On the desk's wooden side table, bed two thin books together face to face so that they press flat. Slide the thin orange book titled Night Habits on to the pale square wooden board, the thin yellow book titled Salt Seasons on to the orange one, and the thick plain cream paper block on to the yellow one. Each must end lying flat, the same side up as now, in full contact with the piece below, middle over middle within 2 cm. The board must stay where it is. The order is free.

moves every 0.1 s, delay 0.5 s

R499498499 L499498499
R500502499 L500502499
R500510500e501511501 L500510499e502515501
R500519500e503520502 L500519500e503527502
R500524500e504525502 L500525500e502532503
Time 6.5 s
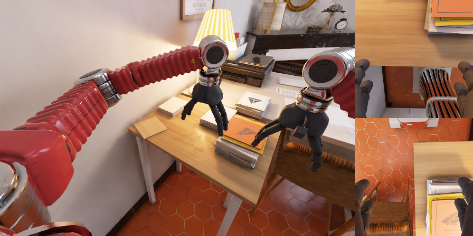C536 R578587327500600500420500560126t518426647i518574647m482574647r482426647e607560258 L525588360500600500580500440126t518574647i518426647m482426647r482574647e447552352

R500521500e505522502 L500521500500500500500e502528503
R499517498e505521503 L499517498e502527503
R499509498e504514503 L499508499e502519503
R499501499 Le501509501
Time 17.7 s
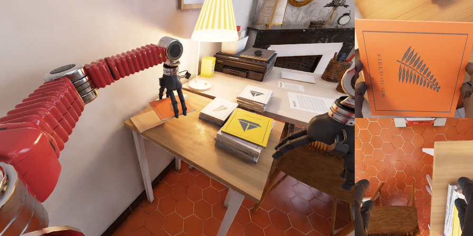C536 R588587315500600500420500560126t518426647i518574647m482574647r482426647e621551244 L491595400500600500553500415126t518581642i518419643m482419643r482581642e428548348

L478527505500495500500
L484521504
L490513502t500492503
hold
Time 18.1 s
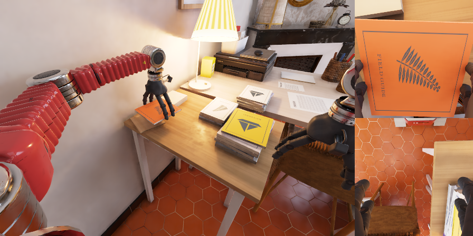C536 R588587315500600500420500560126t518426647i518574647m482574647r482426647e621551244 L476606405500600500573500432126t518581642i518419643m482419643r482581642e420551345

hold
hold
L500499500
L500501500
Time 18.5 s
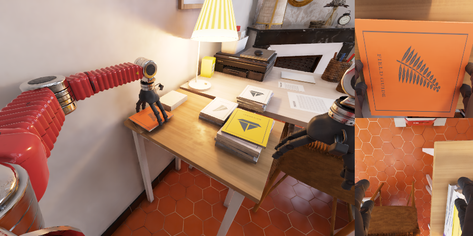C536 R588587315500600500420500560126t518426647i518574647m482574647r482426647e621551244 L469616407500600500576499436126t518581642i518419643m482419643r482581642e417553344

L500503499
L500503499
L499498499
hold
